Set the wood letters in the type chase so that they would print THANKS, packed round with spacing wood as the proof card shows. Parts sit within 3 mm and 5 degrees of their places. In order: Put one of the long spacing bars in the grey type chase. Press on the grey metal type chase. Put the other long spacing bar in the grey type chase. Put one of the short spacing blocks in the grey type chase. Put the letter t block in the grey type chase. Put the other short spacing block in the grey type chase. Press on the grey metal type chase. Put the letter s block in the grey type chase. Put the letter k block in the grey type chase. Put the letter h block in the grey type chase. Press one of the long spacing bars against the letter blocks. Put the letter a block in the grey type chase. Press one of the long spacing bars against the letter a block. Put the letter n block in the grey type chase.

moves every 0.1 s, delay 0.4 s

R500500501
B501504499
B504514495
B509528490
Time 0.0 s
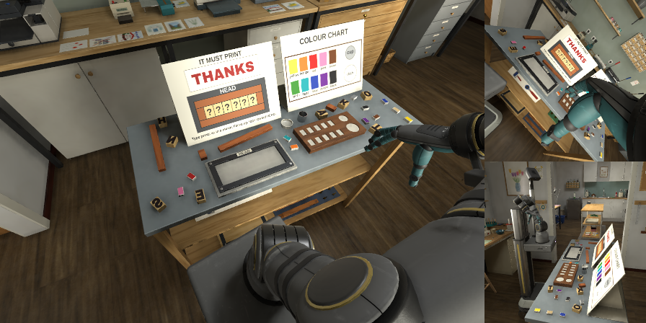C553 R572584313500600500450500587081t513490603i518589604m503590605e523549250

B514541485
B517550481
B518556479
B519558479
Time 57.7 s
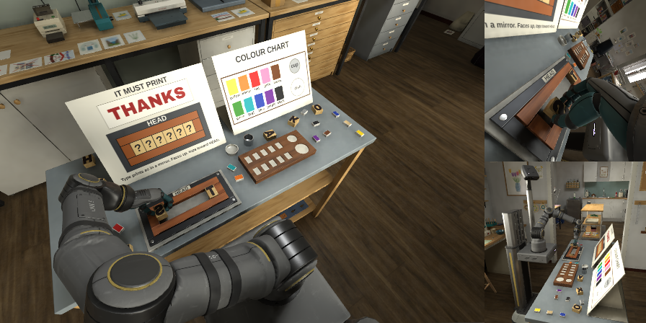C553 R439648319506599489586500551026t513520605i517558606m503559605e467573257

R502503500501501502500
R503507499503501503500
R503509499
R502508500
R500506502
R499504503501500501500
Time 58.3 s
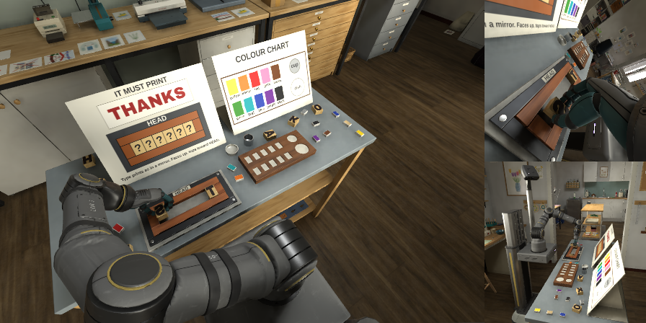C553 R439648319505599490587501550026t513520605i517558606m503559605e468573256

R500503501506500504500
R502503498510500506500
R502505497509500505500
R501507497505500503500
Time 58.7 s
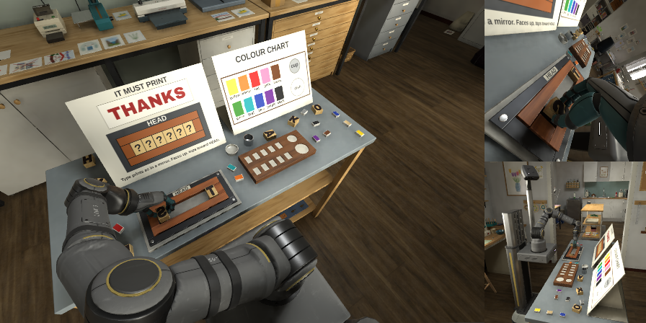C553 R440651319504600492587501550026t513520605i517558606m503559605e467574255

R499506498
R497503498
hold
hold
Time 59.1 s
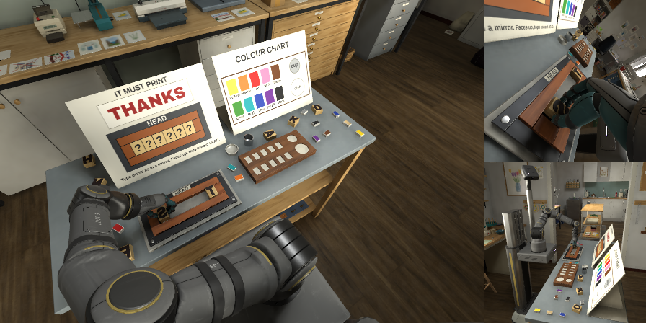C553 R440653319498600502587501550026t513520605i517558606m503559605e469575251

R500500501
hold
hold
Rt501503500i500498500m500499500
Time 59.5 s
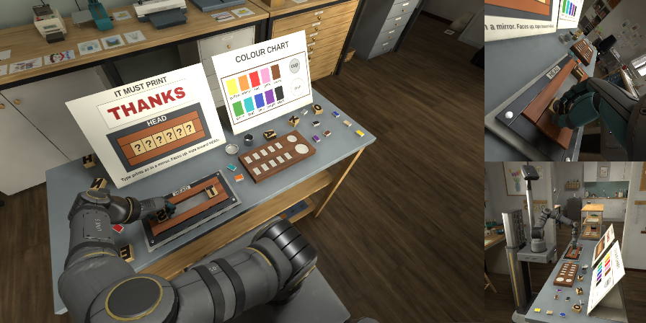C553 R439654318498600502587501550026t513520605i517558606m503559605e469575250

R500499501t500499500i500499500m500499500
Ri500501500m500501500
R501498501t500498500i500502500m500502500
R501496501t500498500i500503500m500503500
R501493501t500497500i500503500m500503500
R501487501t500492500i500508500m500508500
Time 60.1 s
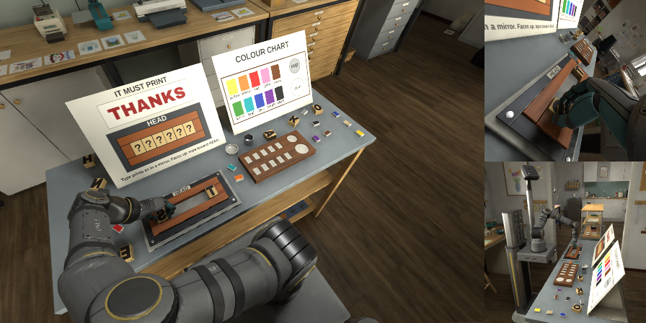C553 R439654318498600502587501550027t513519605i517559606m503559605e469575251

R503482503t500488500i500513500m500513500e505494498
R516478515500499500500t500488500i500513499m500512500e508489500
R532478530500497500500i500508499
R547484545500496500500
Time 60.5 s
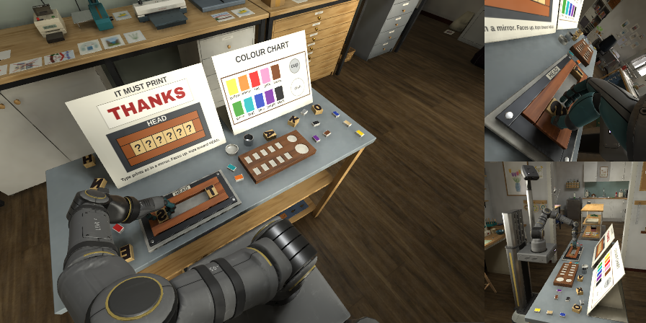C553 R439653318498600502587501550032t512517605i517562606m503562605e470574251

R556491554500495500500
R561497558500494499500
R563499559500494499500
R563500559500494499500
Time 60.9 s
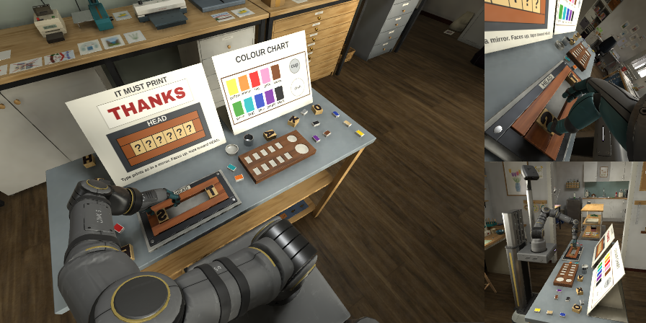C553 R445645324497600502586501552057t512505605i517575605m503574605e473569252

R563500559500494499500
R563500559500494499500
R563500560500494499500
R563500560501494500500
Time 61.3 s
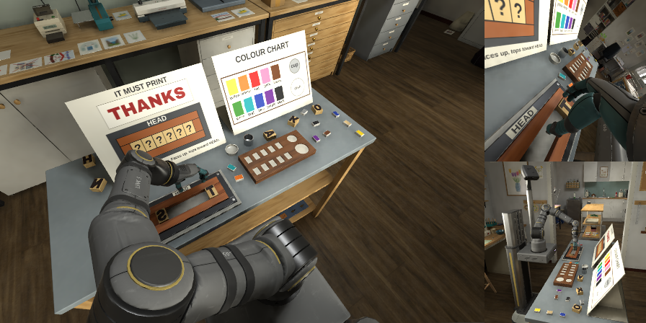C553 R466644344498600501582501557059t512504605i517575605m503575605e474563261

R563500560501494500500
R563499560501494500500
R563499560501494499500
R563499560501493499500
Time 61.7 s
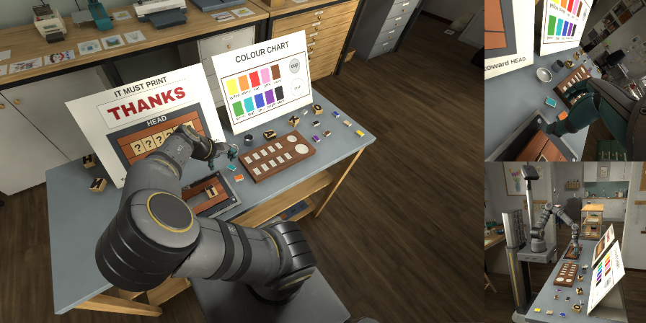C553 R488644364499600500578501563059t512504605i517575605m503575605e474560279

R563499560501493499500
R563499560501494500500
R563499560501494500500
R563501560501494500500
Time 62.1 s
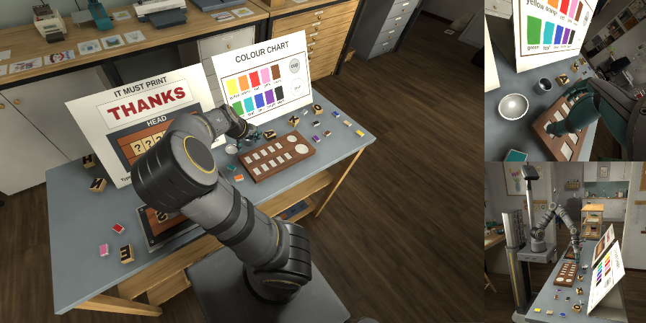C553 R510644384499600500573501568059t512504605i517575605m503575605e481558300

R562503559500494500500
R558511555500494500500
R550518548501495500500
R534523533
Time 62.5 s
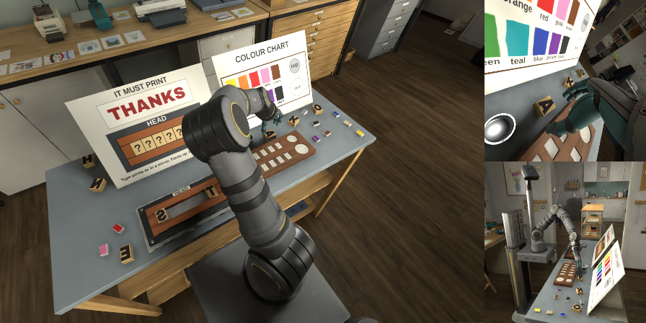C553 R532644404500600500568500574059t512504605i517575605m503575605e496562319

R518522518
R506515507
hold
R500502501
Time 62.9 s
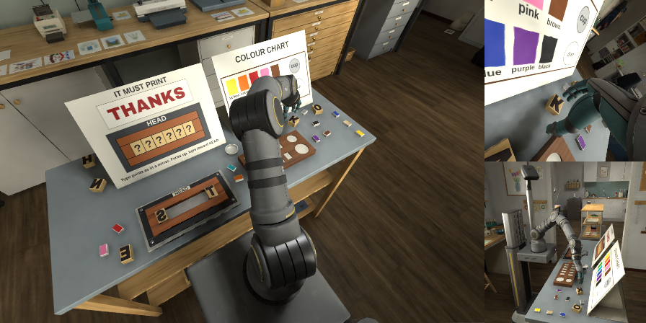C553 R551648422500600499563500578059t512504605i517575605m503575605e511574333

hold
hold
hold
R500500500
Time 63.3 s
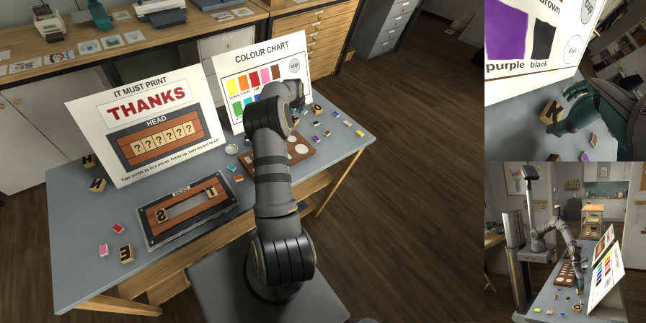C553 R554653425500600500562500578059t512504605i517575605m503575605e513577335

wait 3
R500504499500498500500t500503500i500494500m500495500
R501508499500496500500
R502512499m500495500
R502512500500498500500t500503500i500495500m500495500
R501510500t500503500i500495500m500495500
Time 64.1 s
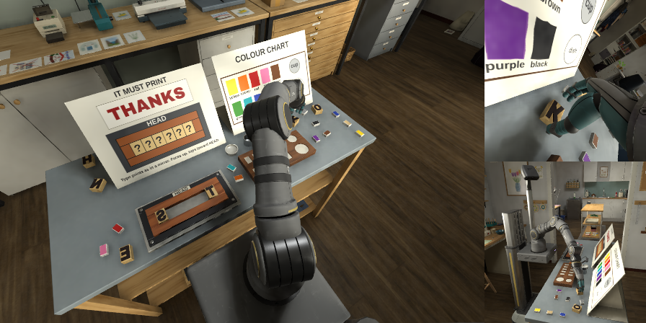C553 R554653425500600500562500579058t512504605i517574605m503574605e513577335

R500506500i500495500m500495500
R500503500t500503500i500495500m500495500
Rt500503500i500495500m500495500
Rt500504500i500495500m500495500
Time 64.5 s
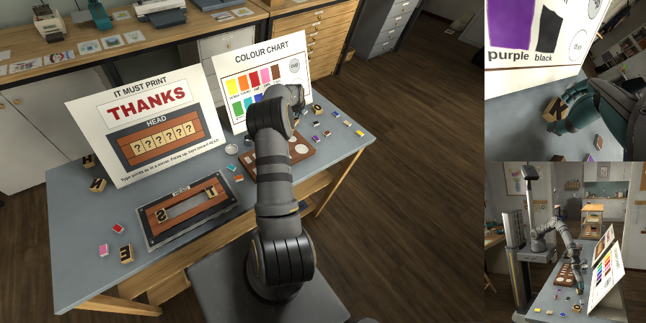C553 R555657425500600500559500581047t513507605i517567605m503568605e514578336

Rt500499500i500495500m500495500
R499500500t500501500i500499500m500499500
R499499500t500506499i500498499m500499499
R500493500
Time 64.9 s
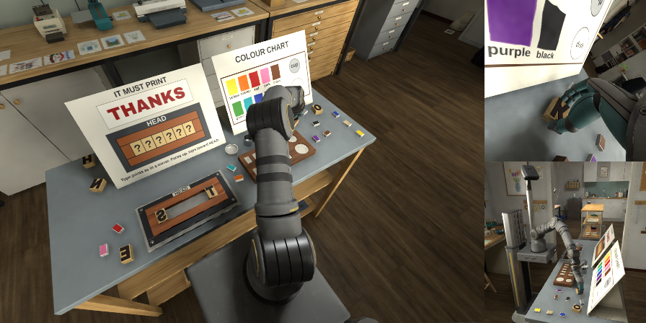C553 R555658425500600500559500581040t513509605i517562605m503562606e514578336

R499485499t501508499i500497499m500498499
R497471493499506501500i500496500
R492462485499514501500t500506500
R485466472498527501500
R479476461498538502500
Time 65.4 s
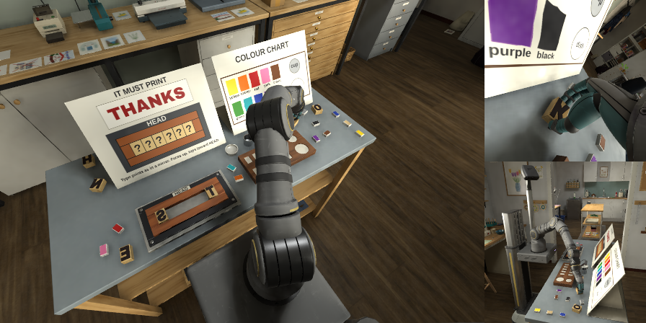C553 R555657425500600500559500581039t513510604i517561605m503562605e514577336

R476486454498545502500
R476492452499547502500
R477496454499545502500
R479498459499540502500
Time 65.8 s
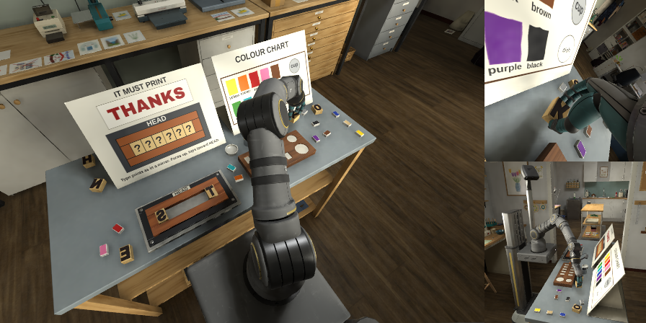C553 R552647421499600499570501571039t513510605i518561605m503562605e508573332

R484499469499530501500
R489500479498520501500
R495500489499511500500
R498500495499505500500
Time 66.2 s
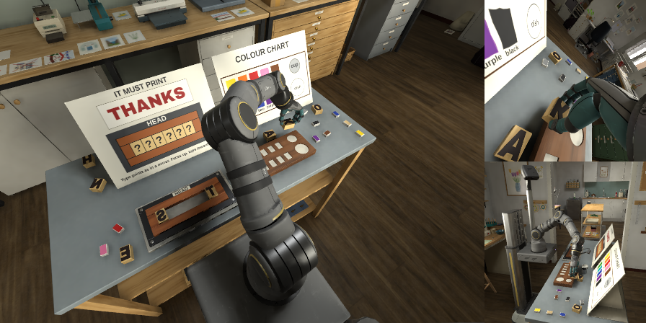C553 R543643403495600500598505519039t513510605i518561605m503562605e491572325

hold
hold
hold
hold
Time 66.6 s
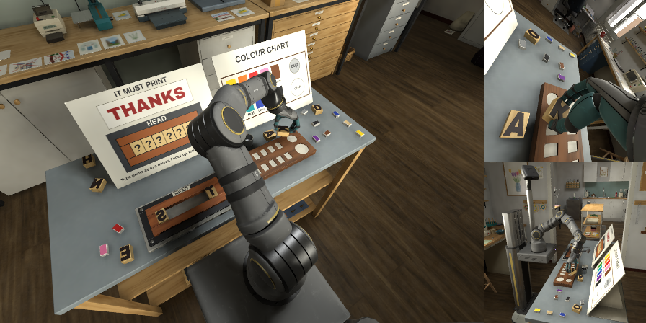C553 R539643396494600501600506496039t513510605i518561605m503562605e488572324

B500506500
B500515500
B500526500
B500536500
B500546499
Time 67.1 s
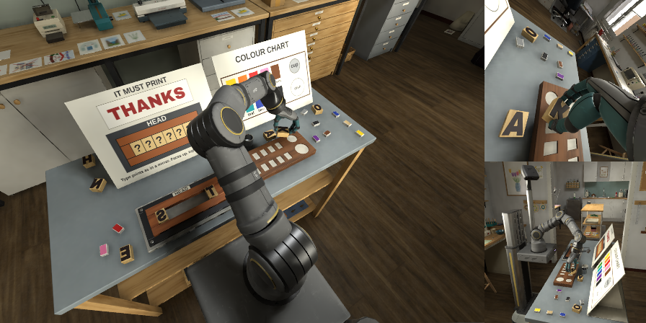C553 R539643395494600500600506495039t513510605i518561605m503562605e487573323

B500554499
B500560499
B500564500
B499567500
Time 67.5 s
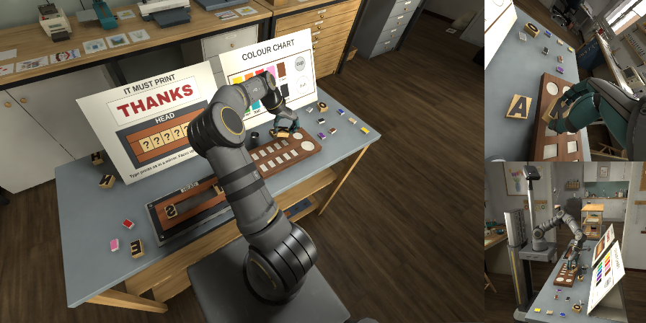C553 R539643395494600500600506495039t513510605i518561605m503562605e485573322

B499569499
B500568499
B500565499
B500560500
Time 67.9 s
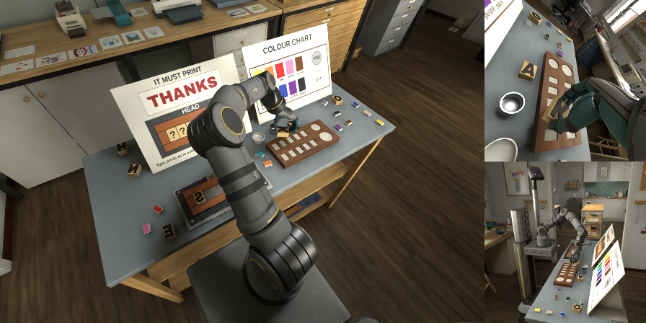C553 R539643395494600500600506495039t513510605i518561605m503562605e485573322

B500554500
B500547499
B500538499
B500528500
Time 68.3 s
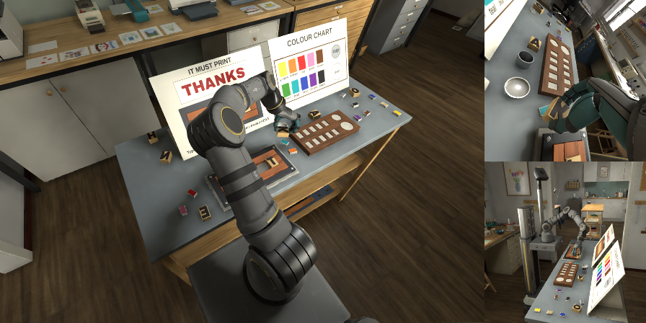C553 R539643395494600500600506495039t513510605i518561605m503562605e485573322

B500517500
hold
hold
R501500500500501500500 B500500500
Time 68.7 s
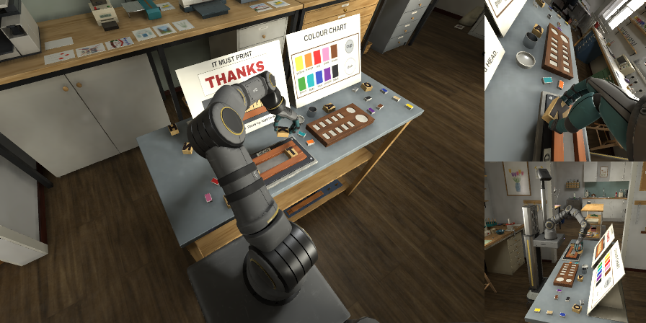C553 R539643396494600500600506495039t513510605i518561605m503562605e487573324

R497500495500505500500
R493500488500511501500
R488501477500522502500
R483501466500533502500
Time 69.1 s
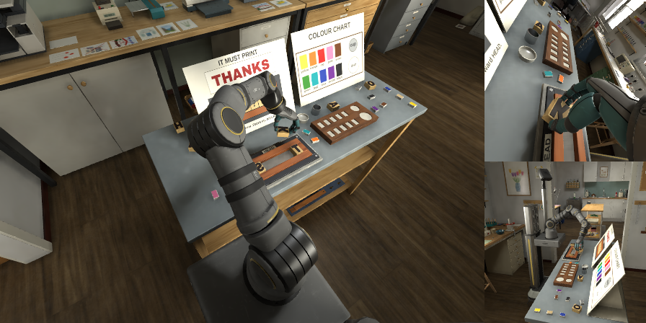C553 R539643395494600500600506495039t513510605i518561605m503562605e487573324

R477501455501543502500
R474502450501548503500
R474503450501548503500
R477506455501544503500
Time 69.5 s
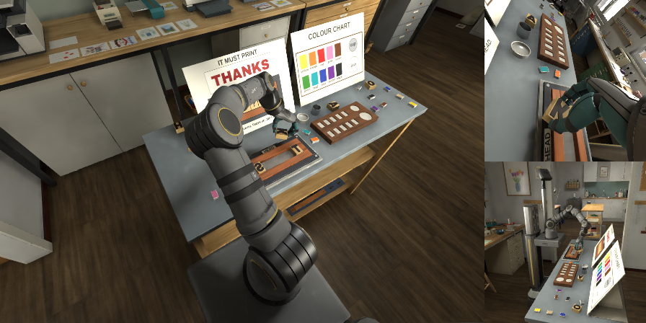C553 R536644390493600502597507478039t513510605i518561605m503562605e485573322

R482509466500533502500
R489511478500522501500
R495508489
R498504496500505500500
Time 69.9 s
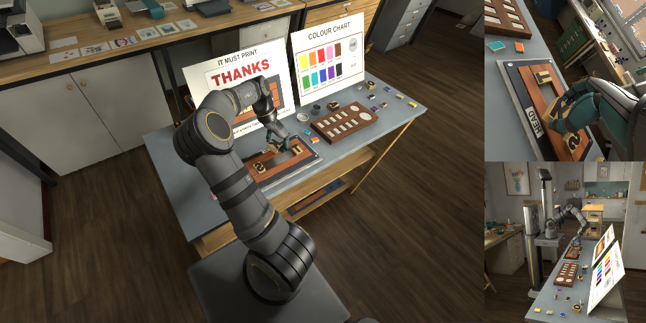C553 R527644374492599508571511430039t513510605i518561605m503562605e481571317

hold
hold
hold
R500500498500501499500
